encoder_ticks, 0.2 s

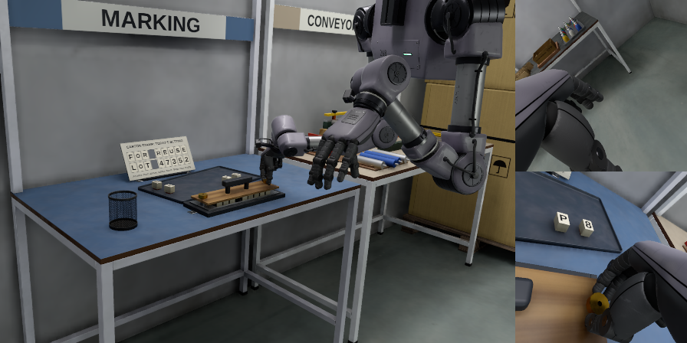R joints -14 -4 103 -41 -89 90, 310 -355 54, 0 0 -100, -1 -100 0, 25, tips 15 27 124, 22 68 125, 5 68 125, -12 43 56, -28 40 50. L joints -4 7 139 -9 -101 23, 380 331 260, 0 0 -100, -91 -42 -1, 96, tips 15 12 123, 26 -105 124, 5 -106 125, -16 -106 122, -40 -102 103. Torso joints 509. Base. Camera 773 1148 501, -26 -93 -26, -96 26 5
1891,2001,3217,1583,1036,3077,25,15,27,124,22,68,125,5,68,125,-12,43,56,-28,40,50,1999,2129,3632,1941,898,2310,96,15,12,123,26,-105,124,5,-106,125,-16,-106,122,-40,-102,103,509,0,0,2048

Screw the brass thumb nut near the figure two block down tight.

1795,2039,3297,1656,1238,2820,32,15,24,124,22,72,124,5,71,125,-12,43,56,-28,40,50,2000,2127,3631,1939,899,2309,96,15,12,123,26,-105,124,5,-106,125,-16,-106,122,-40,-102,103,509,0,0,2048
